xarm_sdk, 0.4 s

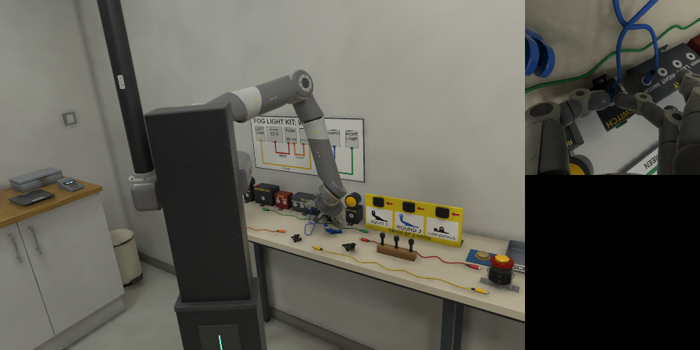R 505 -372 39, 74 2 -67, 48 70 54, 4, tips 0 -16 158, 30 94 177, 0 12 161, -30 94 177. Base. Camera -985 -242 733, 95 9 -31, 6 -99 -10
arm.set_servo_cartesian([505.3, -371.6, 39.1, 141.3, 30.5, 123.6])
arm.set_gripper_position(24)
arm.move_thumb(0.0, -15.6, 158.4)
arm.move_index(30.3, 93.5, 176.7)
arm.move_middle(0.0, 11.9, 160.5)
arm.move_ring(-30.3, 93.8, 176.8)
base.move(0.0, 0.0, 0.0)

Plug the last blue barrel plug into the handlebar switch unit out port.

arm.set_servo_cartesian([510.2, -374.5, 40.1, 141.3, 30.6, 123.6])
arm.set_gripper_position(0)
arm.move_thumb(0.0, -1.6, 149.5)
arm.move_index(30.3, 94.5, 176.7)
arm.move_middle(0.0, -9.1, 146.5)
arm.move_ring(-30.3, 94.8, 175.8)
